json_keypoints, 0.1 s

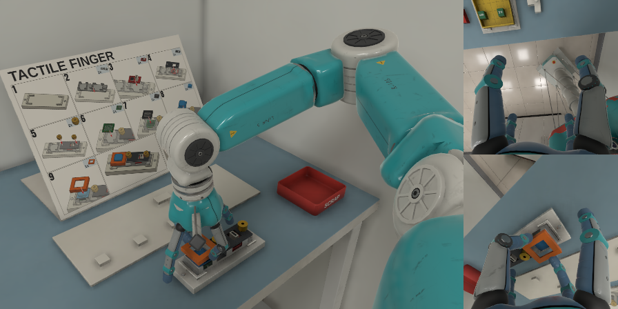R 311 -465 55, -6 -11 -99, 86 -51 0, 41, tips 0 -26 123, 76 0 122, 0 28 123, -75 0 122. L 416 -49 260, 0 0 -100, 0 -100 0, 126, tips 0 73 123, 73 0 123, 0 -73 123, -73 0 123. Camera 208 36 536, 10 -85 -51, -99 -14 4
{"right": {"points": [318.3, -451.9, 173.9, 284.3, -449.9, 54.8, 336.8, -480.8, 54.9], "thumb": [0.0, -25.9, 122.7], "index": [76.1, 0.0, 121.7], "middle": [0.0, 28.4, 122.5], "ring": [-75.4, 0.0, 122.1]}, "left": {"points": [416.2, -49.6, 380.2, 416.0, -122.5, 260.2, 415.9, 23.6, 260.3], "thumb": [0.0, 72.7, 123.1], "index": [72.8, 0.0, 123.1], "middle": [0.0, -72.8, 123.1], "ring": [-72.8, 0.0, 123.1]}}

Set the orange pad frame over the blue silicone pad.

{"right": {"points": [318.2, -451.7, 164.8, 290.0, -453.7, 46.0, 329.4, -477.7, 46.0], "thumb": [0.0, -13.1, 117.6], "index": [75.8, 0.0, 121.8], "middle": [0.0, 8.5, 115.2], "ring": [-75.2, 0.0, 122.2]}, "left": {"points": [416.3, -49.7, 380.2, 415.9, -122.6, 260.1, 416.0, 23.5, 260.2]}}
